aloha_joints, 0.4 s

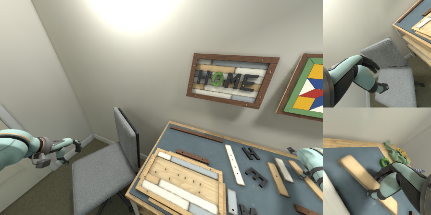R joints 28 54 5 43 35 -85 99, 406 -738 22, 0 -2 -100, -14 -99 2, 29, tips 12 15 105, 18 57 105, 3 57 105. L joints 5 72 10 126 91 -89 50, 411 367 206, 0 0 -100, -98 17 0, 42, tips 13 -12 105, 18 -67 105, 4 -67 105. Torso joints 273. Base. Head 0 27. Camera 135 -1 621, 84 0 -54, 0 -100 0
[0.084, 1.251, 0.183, 2.205, 1.593, -1.548, 0.872, 0.52, 0.013, -0.012, 0.105, 0.018, -0.067, 0.105, 0.004, -0.067, 0.105, 0.496, 0.947, 0.079, 0.744, 0.616, -1.479, 1.733, 0.36, 0.012, 0.015, 0.105, 0.018, 0.057, 0.105, 0.003, 0.057, 0.105, 0.273, 0.000, 0.000, 0.000, -0.001, 0.475]

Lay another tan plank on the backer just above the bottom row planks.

[0.083, 1.251, 0.184, 2.205, 1.593, -1.548, 0.872, 0.52, 0.013, -0.012, 0.105, 0.018, -0.067, 0.105, 0.004, -0.066, 0.105, 0.471, 0.965, 0.126, 0.838, 0.655, -1.583, 1.750, 0.18, 0.013, 0.030, 0.102, 0.018, 0.049, 0.103, 0.003, 0.051, 0.103, 0.273, 0.000, 0.000, 0.000, -0.001, 0.476]
